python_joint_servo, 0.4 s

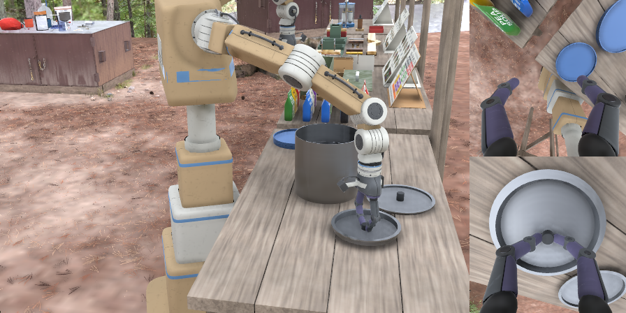R joints 77 55 -123 48 -49 21 -1, 359 -593 25, 0 1 -100, -8 100 1, 15, tips 0 -16 145, 0 16 146. L joints 120 34 -122 106 -70 20 -92, 389 278 254, 0 0 -100, 35 -94 0, 99, tips 0 58 146, 0 -57 147. Torso joints 584. Base. Camera -199 -1787 722, 16 92 -36, 98 -19 -3
right.servo_j([1.339, 0.960, -2.147, 0.846, -0.858, 0.370, -0.014])
right.gripper.move(0.015)
right.move_thumb(0.000, -0.016, 0.145)
right.move_index(0.000, 0.016, 0.146)
left.servo_j([2.098, 0.602, -2.123, 1.852, -1.222, 0.342, -1.597])
left.gripper.move(0.099)
left.move_thumb(0.000, 0.058, 0.146)
left.move_index(0.000, -0.057, 0.147)
torso.move(0.584)
base.move(0.000, 0.000, 0.000)

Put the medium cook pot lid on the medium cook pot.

right.servo_j([1.383, 0.987, -2.144, 0.895, -0.894, 0.346, -0.018])
right.gripper.move(0.001)
right.move_thumb(0.000, -0.003, 0.140)
right.move_index(0.000, -0.004, 0.138)
left.move_index(0.000, -0.058, 0.147)
